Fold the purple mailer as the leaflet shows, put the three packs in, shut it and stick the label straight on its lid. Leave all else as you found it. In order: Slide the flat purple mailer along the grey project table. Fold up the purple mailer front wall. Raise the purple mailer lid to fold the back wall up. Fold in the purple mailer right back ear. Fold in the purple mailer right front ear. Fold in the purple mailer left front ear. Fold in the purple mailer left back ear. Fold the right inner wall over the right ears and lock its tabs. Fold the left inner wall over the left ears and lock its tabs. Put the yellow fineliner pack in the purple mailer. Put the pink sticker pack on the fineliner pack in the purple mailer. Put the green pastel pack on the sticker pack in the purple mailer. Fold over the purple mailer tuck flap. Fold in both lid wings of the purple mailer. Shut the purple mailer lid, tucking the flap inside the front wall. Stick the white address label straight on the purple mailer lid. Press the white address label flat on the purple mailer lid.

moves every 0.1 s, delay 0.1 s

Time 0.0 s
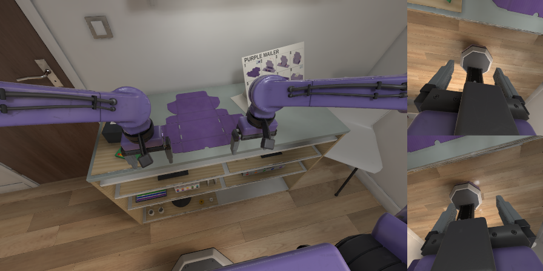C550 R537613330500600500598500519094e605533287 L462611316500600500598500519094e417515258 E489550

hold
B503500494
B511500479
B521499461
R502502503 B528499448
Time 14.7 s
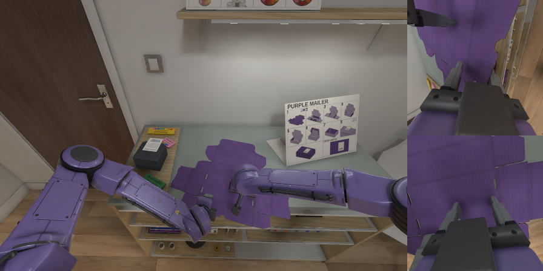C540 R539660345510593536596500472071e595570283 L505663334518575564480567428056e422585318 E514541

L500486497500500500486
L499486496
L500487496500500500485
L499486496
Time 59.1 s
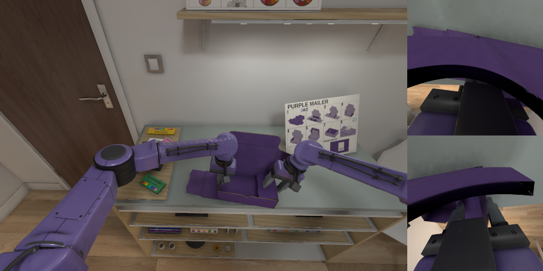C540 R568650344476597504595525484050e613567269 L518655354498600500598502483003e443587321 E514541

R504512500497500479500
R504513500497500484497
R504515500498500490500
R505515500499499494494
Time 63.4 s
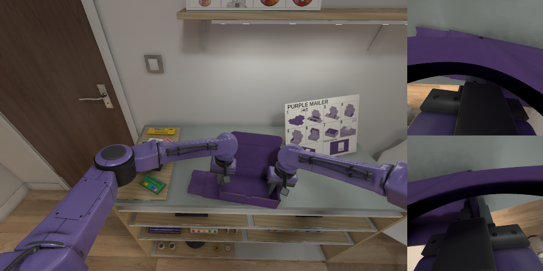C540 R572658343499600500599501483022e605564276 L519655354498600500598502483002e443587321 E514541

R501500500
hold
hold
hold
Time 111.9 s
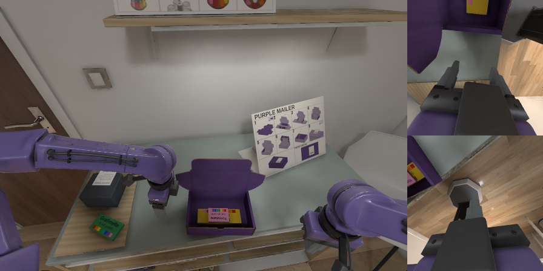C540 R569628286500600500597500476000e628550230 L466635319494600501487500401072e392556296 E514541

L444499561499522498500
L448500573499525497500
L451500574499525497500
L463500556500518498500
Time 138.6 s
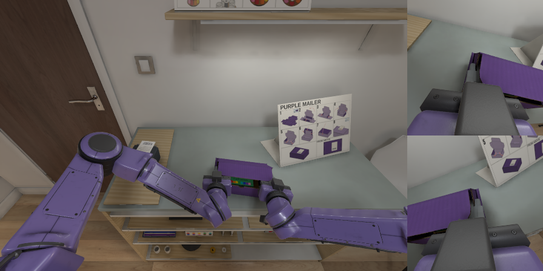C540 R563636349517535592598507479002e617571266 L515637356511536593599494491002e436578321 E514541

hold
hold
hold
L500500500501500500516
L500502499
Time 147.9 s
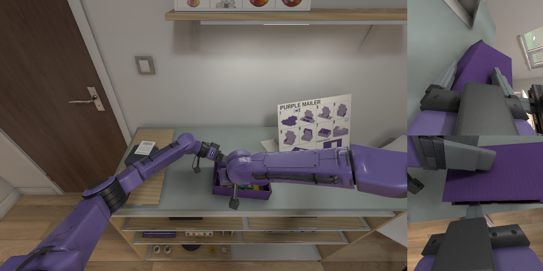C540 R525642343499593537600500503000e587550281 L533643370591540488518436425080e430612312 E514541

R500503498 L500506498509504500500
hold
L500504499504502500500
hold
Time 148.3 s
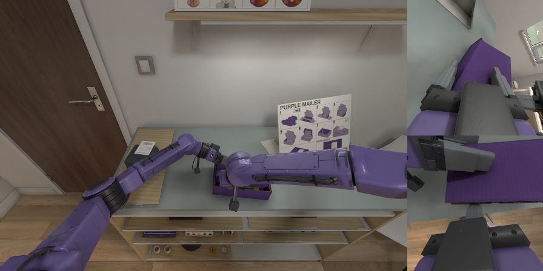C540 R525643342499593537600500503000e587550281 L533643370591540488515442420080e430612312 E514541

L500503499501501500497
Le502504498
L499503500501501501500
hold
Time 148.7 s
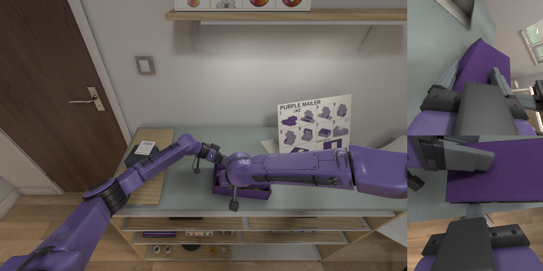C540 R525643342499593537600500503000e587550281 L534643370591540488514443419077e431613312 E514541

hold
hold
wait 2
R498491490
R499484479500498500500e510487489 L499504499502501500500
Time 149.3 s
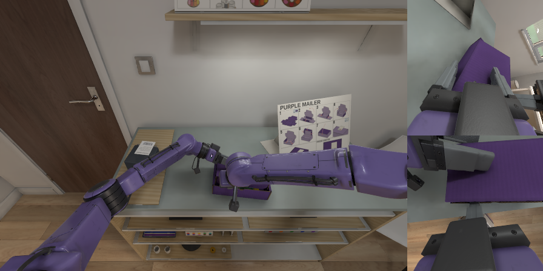C540 R525643342499593537600500503000e587550281 L533643370591540488514443419078e431613312 E514541

R512479473498489498500e526487481
R529480472496478495500e542495474 L499504499503502501500
R547482476493467493500e555503467 L500503499504502501500
R558485479491460491500e559511463 L500504499506503500497
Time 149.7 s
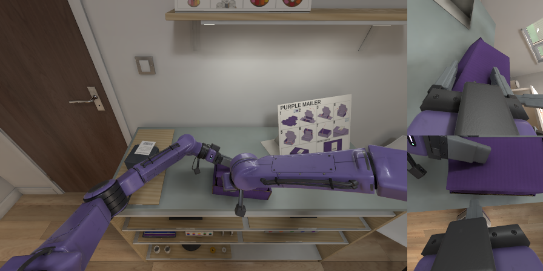C540 R528638335498593536599498512000e593547277 L534644369591540488513444418078e431614311 E514541

R565487482490457491500e558516460 L500505499508503500500
R567490483490456490500e552519460 L500506499509504500496
R569495486490456490500e544521463 L500506499510505499500
R570500489490456490500e536522467 L500506499511505499497
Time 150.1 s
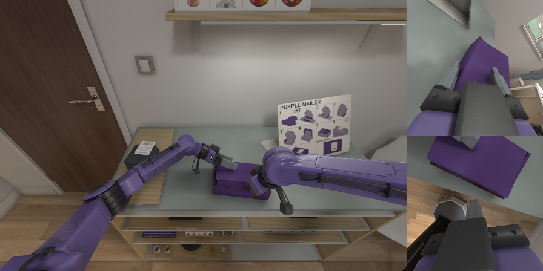C540 R547633329493597525584492553000e611551265 L533644369591540488510450414072e431614311 E514541

R572503492490456491500 L499506499511505499500
R573504493490457491500 L499506499511504499497
R573504493490457491500 L499505499510504500500
R570505494491459491500e515515481 L499505500509504500500
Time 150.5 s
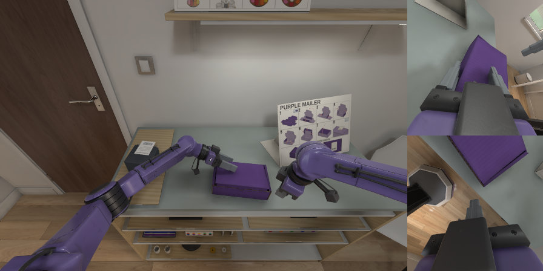C540 R569633326495599512550492586000e621557255 L533645369591540487505460409067e431615311 E514541

R551503495493470493500e510512488
R530502497e505507494 L499504500504502500500
hold
hold
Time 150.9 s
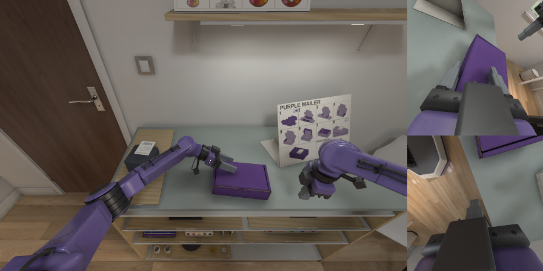C540 R586634325499600503516497599000e625561251 L533646369591540487502467406067e431615310 E514541

R501500500500499499500
hold
hold
hold
L498497501
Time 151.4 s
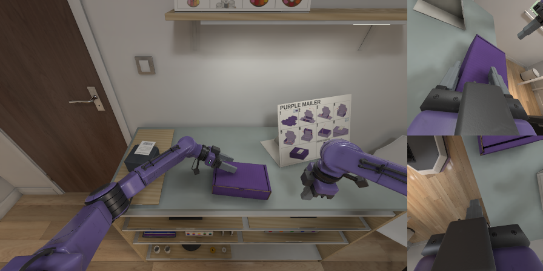C540 R587634325501600503514497599000e625561250 L534646369591540488501467406067e431616310 E514541

L496491503
L485481508
L474472511
L461467507e471487501
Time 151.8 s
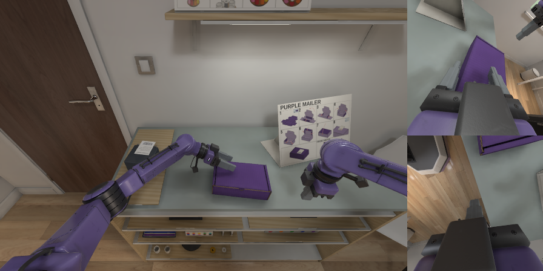C540 R587634324501600503514497599000e625561250 L532644369591540488502467405067e430614310 E514541

L452465500500501502494e462487496
L444470490498504505500
L437477483497507510497
L431485478496510514500
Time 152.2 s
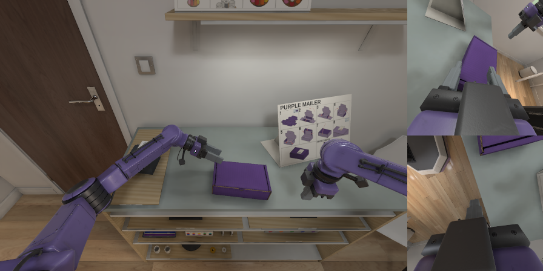C540 R587634325501600503514497599000e625561250 L517633370589543486501467406058e420610310 E514541

L427492475495513518496e462474492
L423495473494514520500e466474492
L422497472493515522497e470474491
L421497472493515522500e473475491
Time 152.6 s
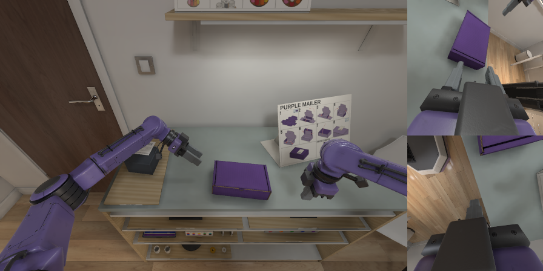C540 R587635325501600503514497599000e625561250 L494630362577557473496462408051e406602307 E514541

L420496472493516522496
L419496472493516522500
L419495473493516522497
L419495473493516523500
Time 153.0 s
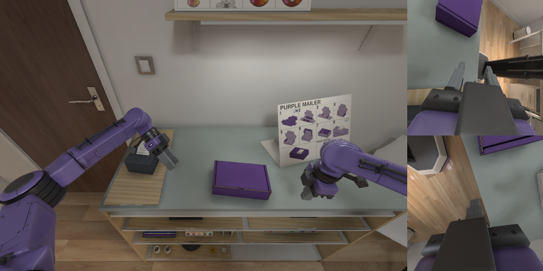C540 R587635325501600503514497599000e625561250 L469628353557571458491454412044e398594304 E514541

L423496475494515522500e483479489
L443497482496511516500
L467498490
hold
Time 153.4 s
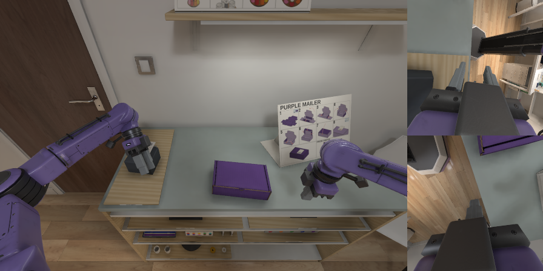C540 R588634325501600503514497599000e625561250 L448627346535578447489447416044e392587300 E514541

L496500498499501502496
hold
hold
hold
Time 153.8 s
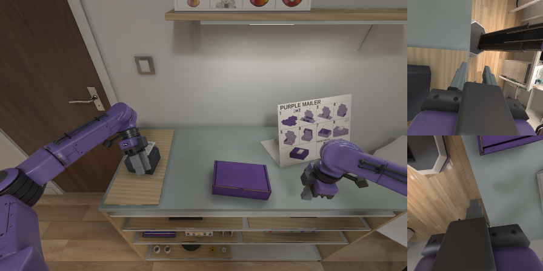C540 R587635325501600503514497599000e625561250 L446627345532578446490446416040e391586300 E514541

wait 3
Le499489501
Le498482500
Le499477502
Le501476502
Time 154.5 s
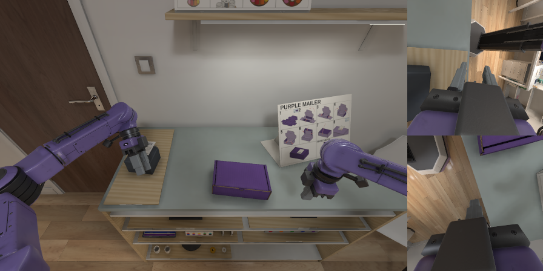C540 R588634325501600503514497599000e625561250 L446627345532578446490446416040e391584300 E514541

R500500500 Le502476502
Le502473501
Le503472502
L499500500500500500500e505473503
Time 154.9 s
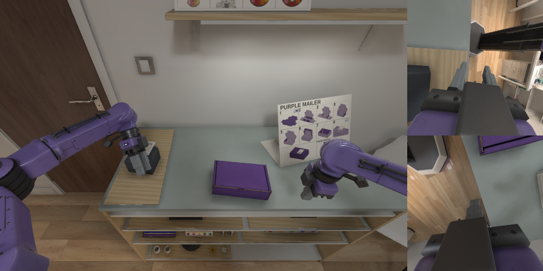C540 R587634325501600503514497599000e625561250 L446627345532578446489446417040e391577300 E514541

L499500500e506473502
Le508472503
Le509471502
Le511470502
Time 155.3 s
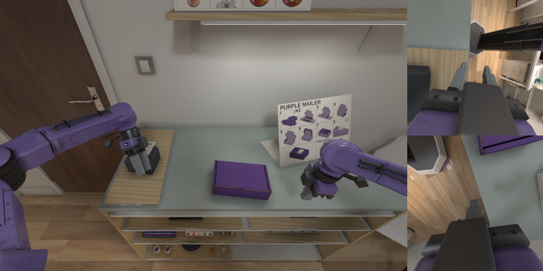C540 R587635325501600503514497599000e625561250 L446627345532578446489446417040e393568301 E514541

Le514468503
Le517467503
Le520466503
Le521469503
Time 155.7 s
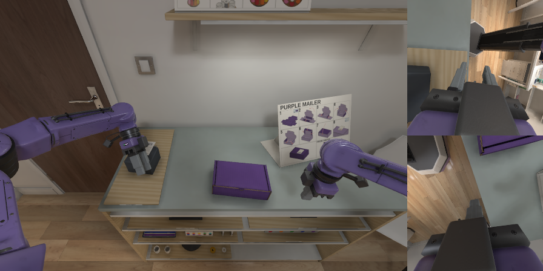C540 R587634325501600503514497599000e625561250 L446627345532578445489446417040e396559302 E514541

hold
hold
hold
hold
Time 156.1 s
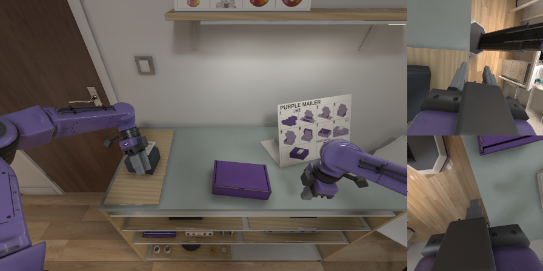C540 R587635325501600503514497599000e625561250 L446627345532578446489446417040e401551303 E514541

hold
L500500500
hold
B504500496
B516500486
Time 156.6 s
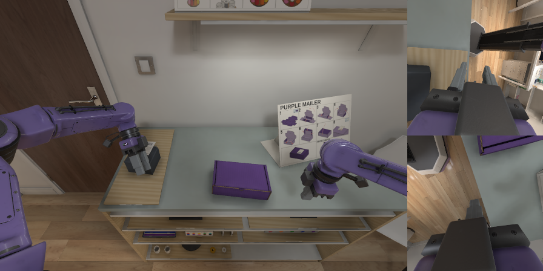C540 R587634325501600503514497599000e625561250 L445627345532578446489446417040e402551303 E514541

B532499473
B546499467
R504504505 L504502506 B553499464
B553499462
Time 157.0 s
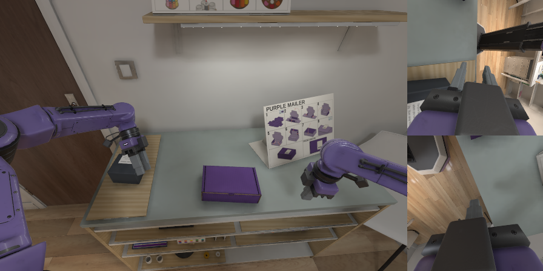C540 R588634325501600503514496599000e625561252 L446627346532578446489446416040e402551304 E514541

B545500465
L500498496 B532500476
B516501489
R497497497 L497498496
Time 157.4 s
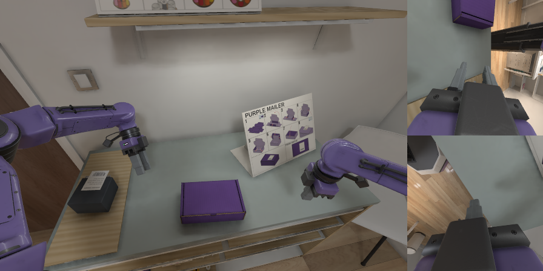C541 R587635324501600502514498599000e624561249 L445627345532577445489445417040e401551301 E514541

L496499496
hold
hold
hold
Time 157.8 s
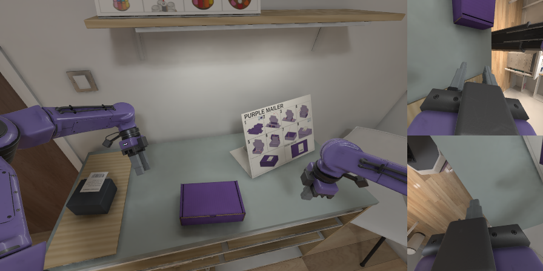C540 R588634325501600503514497599000e626561251 L446627345532578446489446416040e402551303 E514541

hold
hold
R499499499
hold
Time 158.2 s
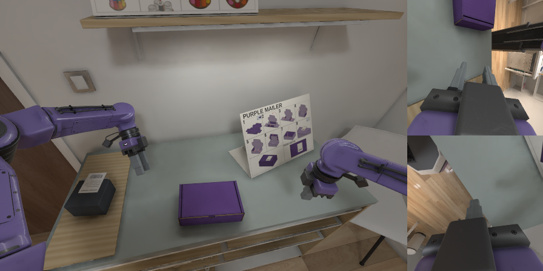C540 R587634325501600503514497599000e625561250 L445627345532578446489446417040e402551302 E514541

hold
L482502505497506510500 B500500500
L462504510495513519500
L446505514492518527500
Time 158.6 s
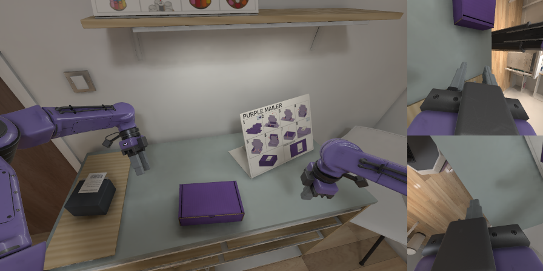C540 R587634325501600503514497599000e625561250 L445627345532578446489446417040e402551303 E514541

L440505517491521530500
L438504518491522532500
L438504519491522532500
L439506519491522532500
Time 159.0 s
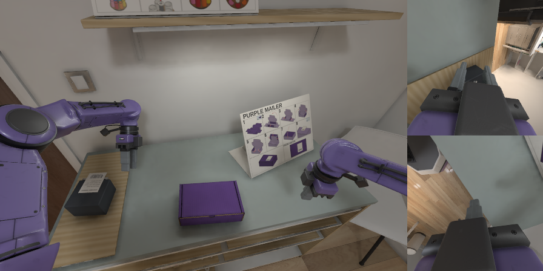C540 R587634325501600503514497599000e625561250 L427629350495576435491435424040e415552311 E514541

L440509519492521531500
L442513519492521530500
L447515518492519528500e518540513
L462512513494514521500
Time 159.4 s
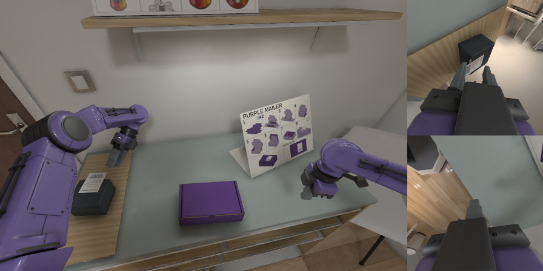C540 R587634325501600503514497599000e625561250 L408632356457562434498427432040e425560317 E514541

L478507508
hold
L497501501
hold
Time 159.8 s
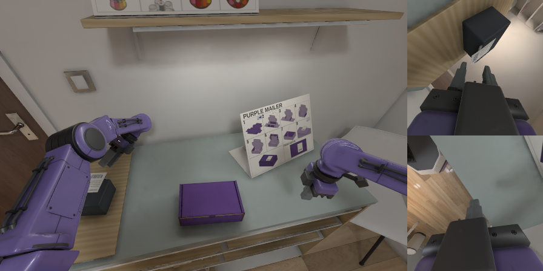C540 R587634325501600503514497599000e625561250 L399635359440549437503423436040e428568319 E514541

hold
L492506492500501500500
L485512484
L480515478500501500500
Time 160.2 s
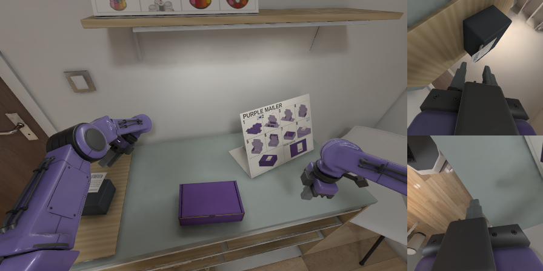C540 R587634325501600503514497599000e625561250 L398635359439549438504423436040e428568319 E514541

L480515479500501500496
L486511486
L493506493500500500479
hold
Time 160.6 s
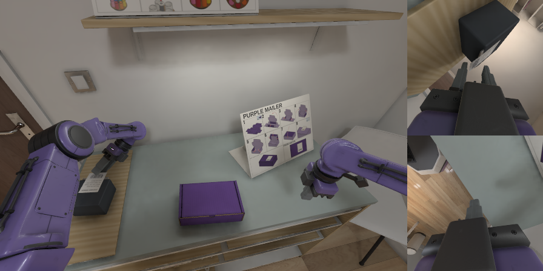C540 R587634325501600503514497599000e625561250 L393640353438549438503423436036e422566317 E514541

hold
hold
L499500499500500500485
hold
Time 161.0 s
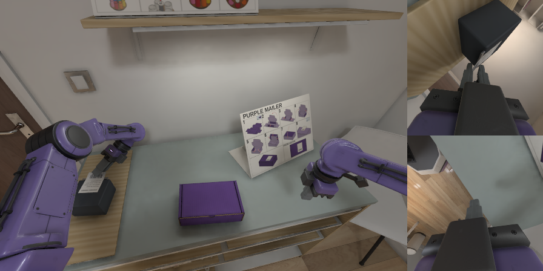C540 R587634325501600503514497599000e625561250 L392640352438549438503423436015e421566317 E514541

L500504500501500499500
hold
L499506503
L499500506
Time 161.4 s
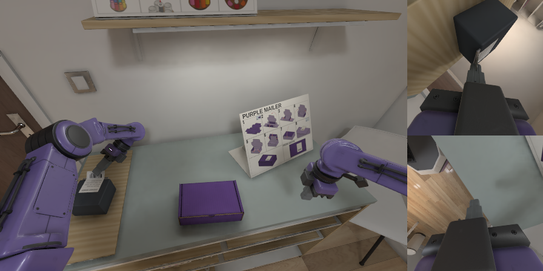C540 R587634325501600503514497599000e624561251 L391638353438548438503423437000e421565318 E514541

L499493511
L499484517505500499500
L499475522507500500500
L500469522510500500500
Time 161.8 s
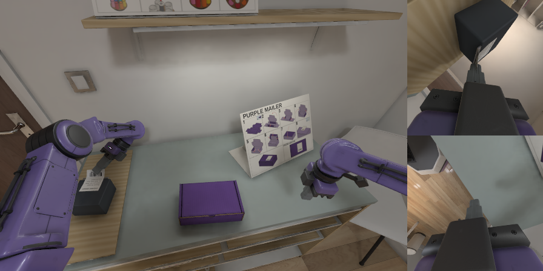C540 R587634325501600503514497599000e625561251 L392638353438548438503423437000e422565318 E514541

L500464521513500501500
L499458521516500501500
L499454520518500501500e490468487
L498449519519500501500
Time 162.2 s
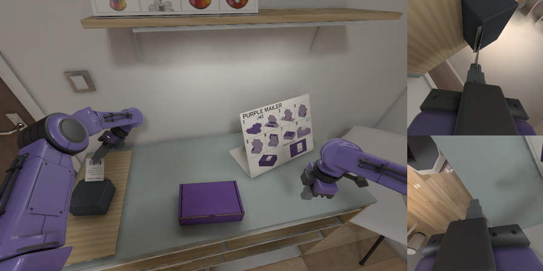C540 R587634325501600503514497599000e625561251 L391626361438556445503432427000e422559316 E514541

L505451516521499499500
L536476506524492489500
L574504495526484478500e487470479
L607522485526476469500e485475479
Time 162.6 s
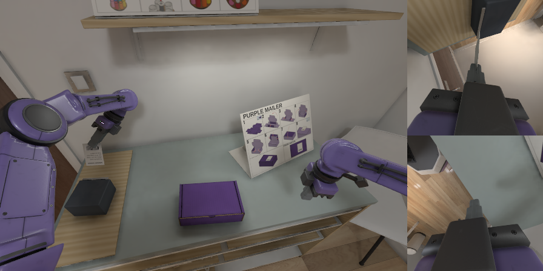C540 R587634325501600503514497599000e625561250 L394613366440568458503450414000e418548310 E514541

L626524479524471465500e483479479
L636515476520466463500e484482480
L640504474516462462500e485486482
L639493473511459462500e488489485
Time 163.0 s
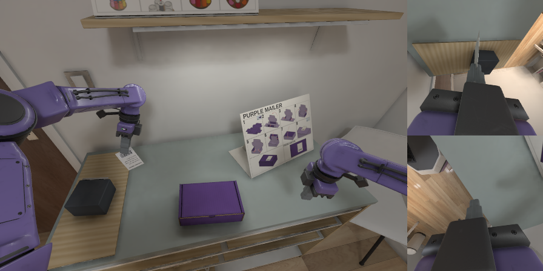C540 R587634325501600503514497599000e625561250 L429619361477593470515473405000e414540303 E514541

L636485474506457462500e490491487
L630478476501456463500e493493490
L623473479497455464500e497494493
L613470482493454466500e500494495
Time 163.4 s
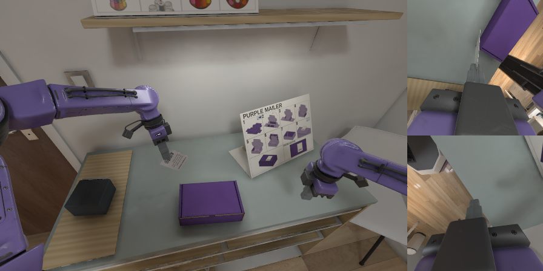C540 R587634325501600503514497599000e625561250 L471616354526595481545471416000e411536299 E514541

L603470486489453467500
L591472489485452469500
L580475493482452470500
L567481497479453471500
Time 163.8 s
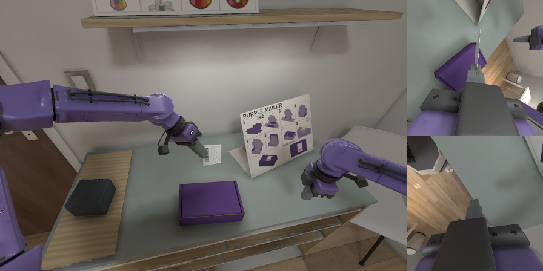C540 R587634325501600503514497599000e625561250 L505607349563578497565445448000e413534298 E514541

L556488500476453473500
L544497502474453475500
L533506504472454477500
L521516504471454478500
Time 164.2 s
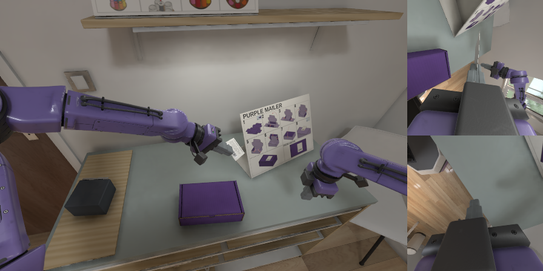C540 R587634325501600503514497599000e625561250 L525602348580558517559419497000e416533299 E514541

L511524504470455480500
L500533502469455482500
L492538500470457485500
L491531499478469490500
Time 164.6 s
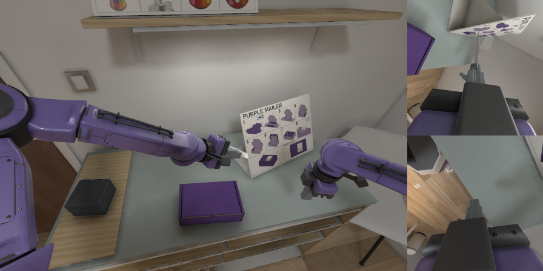C540 R587634325501600503514497599000e625561250 L530608349578549540529416546000e418540305 E514541

hold
L497508499495492498500
hold
hold
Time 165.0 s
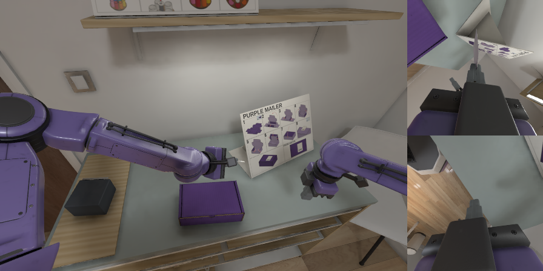C540 R587634325501600503514497599000e625561250 L528615349570551550507426566000e418545309 E514541

hold
B499500501
B491500507
B476500520
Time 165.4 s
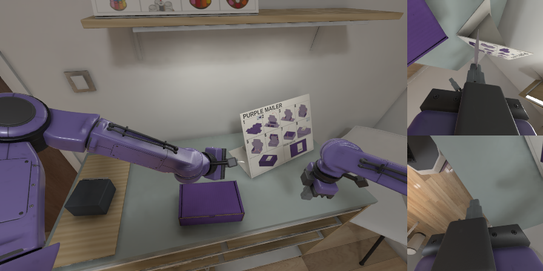C540 R587634325501600503514497599000e625561250 L528616349569551551506426567000e418546309 E514541

R498498498 L498498498 B460499533
B450498542
B447498544
B452498539
